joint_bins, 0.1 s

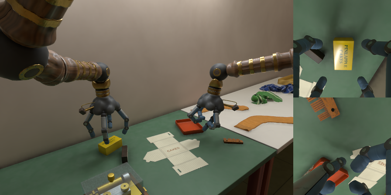R joints 30 45 -93 75 55 -68 -44, 647 -14 57, -1 21 -98, -4 98 21, 14, tips 0 0 179, 35 0 132, 0 34 132, -34 0 132. L joints 69 51 -97 80 53 -78 -73, 634 455 93, -1 -1 -100, 2 100 -1, 123, tips 0 71 179, 72 0 179, 0 -71 179, -71 0 179. Torso joints 596. Base. Camera -136 342 496, 95 -9 -31, -11 -99 -5

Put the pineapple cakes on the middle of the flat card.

128 128 128 128 128 128 128 19 128 128 128 128 128 128 128 128 128 128 128 128 127 128 128 127 128 129 127 161 128 128 128 128 128 128 128 128 128 128 128 128 128 128 128 128
